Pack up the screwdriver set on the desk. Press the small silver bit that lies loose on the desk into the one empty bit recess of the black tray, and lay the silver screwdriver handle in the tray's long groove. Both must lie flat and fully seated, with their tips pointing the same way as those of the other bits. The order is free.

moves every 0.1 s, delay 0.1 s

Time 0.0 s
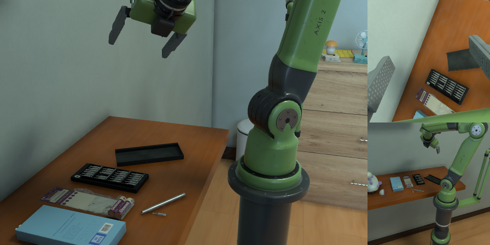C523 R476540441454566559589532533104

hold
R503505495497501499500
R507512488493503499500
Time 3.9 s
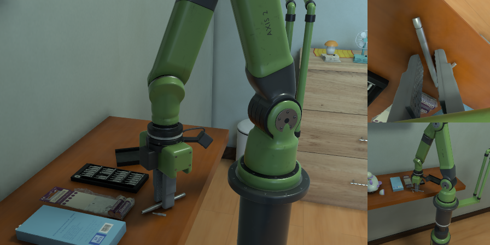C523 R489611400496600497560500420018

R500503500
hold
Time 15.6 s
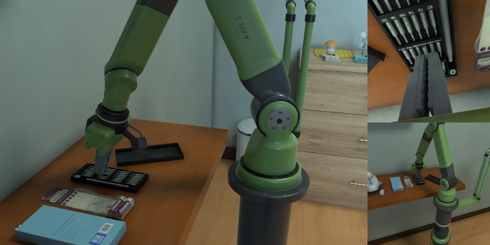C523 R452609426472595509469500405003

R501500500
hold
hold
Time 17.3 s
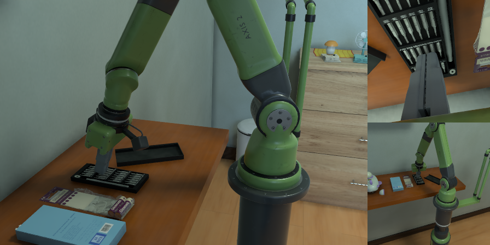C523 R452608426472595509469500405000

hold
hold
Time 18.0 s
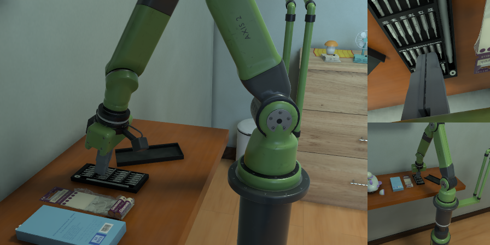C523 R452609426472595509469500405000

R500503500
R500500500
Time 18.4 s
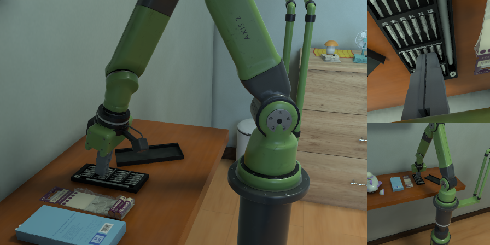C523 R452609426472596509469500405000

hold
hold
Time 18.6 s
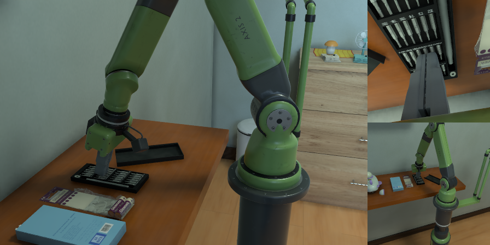C523 R452609426472596509469500405000

hold
R501492500500500500540
R503484499500500500540
R508476498500500500540
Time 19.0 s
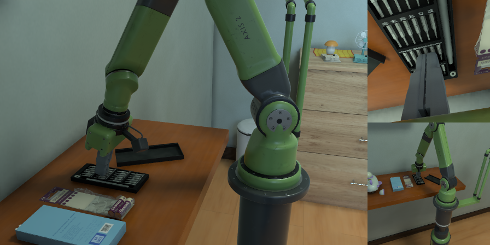C523 R452608426472596509469500405001

R514474496500500500540
R519475494500500500540
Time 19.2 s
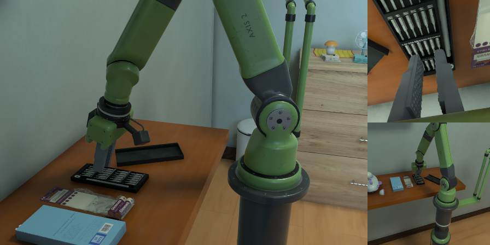C523 R454604425472596509469500405024

R522479493500500500540
R521485493500500500537
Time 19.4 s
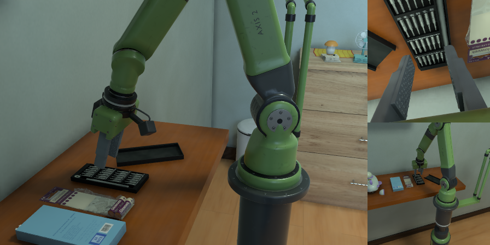C523 R458597424472595509469500405048

R517491495
R509496497
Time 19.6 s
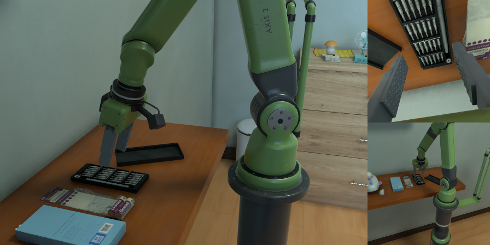C523 R463594422471595509469500405075

hold
hold
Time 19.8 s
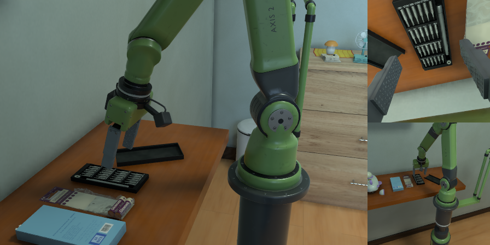C523 R464594422471595509469500405080

R500500500
hold
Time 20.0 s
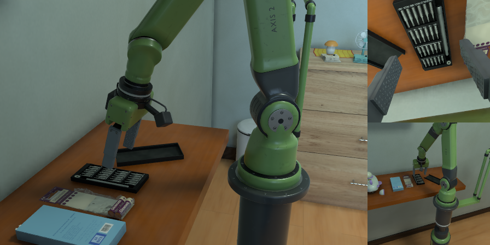C523 R464594422472595509469500405080

hold
hold
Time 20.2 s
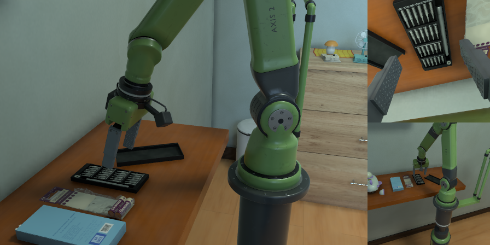C523 R464594422472595509469500405080

hold
hold
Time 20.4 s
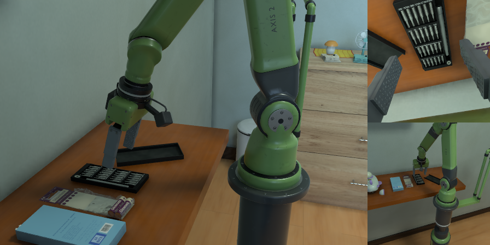C523 R464594422472595509469500405080

hold
hold
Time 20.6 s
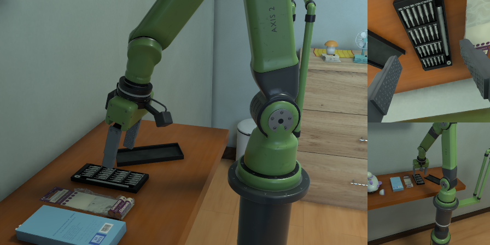C523 R464594422472595509469500405080

done
